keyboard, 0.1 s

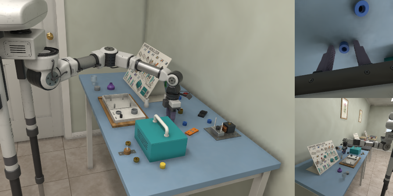R 161 633 1165, 1 100 0, 31 0 -95, 42. Base. Camera 1490, 3 41 91, 100 -7 0

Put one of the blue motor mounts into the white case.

> x40
